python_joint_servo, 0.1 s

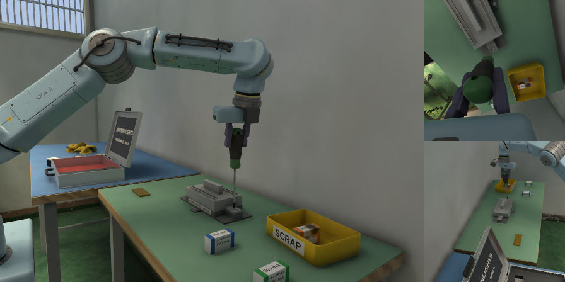R joints 10 43 -33 60 0 106 33, 628 -223 198, 5 20 -98, 96 -27 -1, 31. Torso joints 430. Base. Camera 192 -733 278, 56 82 -12, 83 -56 1
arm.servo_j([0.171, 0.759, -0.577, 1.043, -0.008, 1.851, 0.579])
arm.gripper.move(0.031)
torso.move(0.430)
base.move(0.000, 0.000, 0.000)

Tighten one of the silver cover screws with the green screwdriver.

arm.servo_j([0.122, 0.749, -0.669, 1.122, 0.111, 1.746, 0.854])
arm.gripper.move(0.022)
